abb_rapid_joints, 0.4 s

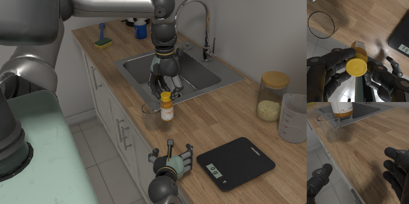R joints 36 3 -90 94 15 -37 127, 438 312 77, 53 77 -36, 83 -56 0, 87, tips 0 -53 145, 23 52 147, 0 52 147, -23 52 147. L joints 132 63 -130 103 -84 16 -121, 488 428 229, 1 1 -100, 42 -91 -1, 32, tips 0 23 144, 23 -12 144, 0 -26 147, -23 -17 146. Torso joints 848. Camera 123 -301 790, 32 74 -59, 90 -44 -7
T_ROB_R: MoveAbsJ [36.5,3.4,-89.9,93.8,15.4,-37.5,127.4], vmax, fine, tool0;
T_ROB_R: g_MoveTo 87.3;
T_ROB_R: Set_thumb [0.0,-53.3,144.8];
T_ROB_R: Set_index [23.0,52.0,146.7];
T_ROB_R: Set_middle [0.0,51.7,146.5];
T_ROB_R: Set_ring [-23.0,51.7,146.5];
T_ROB_L: MoveAbsJ [131.6,62.5,-130.3,103.0,-83.8,16.2,-120.5], vmax, fine, tool0;
T_ROB_L: g_MoveTo 32.1;
T_ROB_L: Set_thumb [0.0,23.3,144.4];
T_ROB_L: Set_index [23.0,-12.4,143.6];
T_ROB_L: Set_middle [0.0,-26.5,146.9];
T_ROB_L: Set_ring [-23.0,-17.5,145.8];
Set_torso [848.0];

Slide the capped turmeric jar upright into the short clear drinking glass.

T_ROB_R: MoveAbsJ [36.6,4.8,-81.4,103.7,-3.8,-54.0,135.8], vmax, fine, tool0;
T_ROB_R: g_MoveTo 90.1;
T_ROB_R: Set_thumb [0.0,-54.8,144.7];
T_ROB_R: Set_index [23.0,53.4,146.4];
T_ROB_R: Set_middle [0.0,53.1,146.4];
T_ROB_R: Set_ring [-23.0,52.4,146.4];
T_ROB_L: MoveAbsJ [138.2,65.5,-140.2,92.6,-84.3,17.3,-135.6], vmax, fine, tool0;
T_ROB_L: g_MoveTo 17.2;
T_ROB_L: Set_thumb [0.0,4.7,137.5];
T_ROB_L: Set_index [23.0,-11.3,143.2];
T_ROB_L: Set_middle [0.0,-5.6,140.0];
T_ROB_L: Set_ring [-23.0,-8.7,142.9];
